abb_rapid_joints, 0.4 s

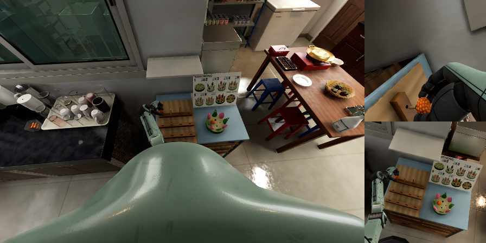R joints -22 24 63 -39 -59 17, 714 125 87, 7 -49 -87, 99 13 0, 31, tips 20 30 149, 31 79 150, 8 81 149, -14 49 74. Torso joints 789. Camera 97 -5 952, 50 -4 -86, -8 -100 0
MoveAbsJ [-22.4,24.1,63.3,-38.8,-59.3,16.7], vmax, fine, tool0;
g_MoveTo 30.8;
Set_thumb [19.7,30.2,148.7];
Set_index [30.9,79.4,150.4];
Set_middle [8.5,80.7,149.5];
Set_ring [-13.7,49.4,74.3];
Set_torso [788.6];

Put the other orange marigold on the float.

MoveAbsJ [-18.4,20.2,81.2,-33.1,-68.7,3.7], vmax, fine, tool0;
g_MoveTo 15.8;
Set_thumb [20.3,34.2,148.0];
Set_index [30.4,77.4,149.7];
Set_middle [8.4,79.8,149.3];
